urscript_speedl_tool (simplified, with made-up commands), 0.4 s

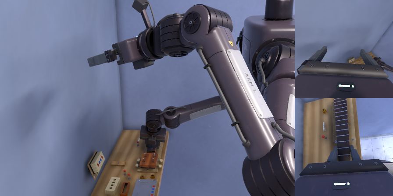R 1 708 1450, -4 84 54, 98 13 -12, 39. L -91 163 831, -71 29 64, 66 -5 75, 110. Base. Camera 1592, -1 31 95, 100 3 0

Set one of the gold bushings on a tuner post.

right: speedl(in_tool([0.003, -0.001, -0.007, 0.00, 0.00, 0.00]), a=5)
right: rq_move(131)
left: speedl(in_tool([0.000, 0.000, 0.000, 0.00, 0.00, 0.00]), a=5)
left: rq_move(0)
set_base([0.000, 0.000, 0.000])
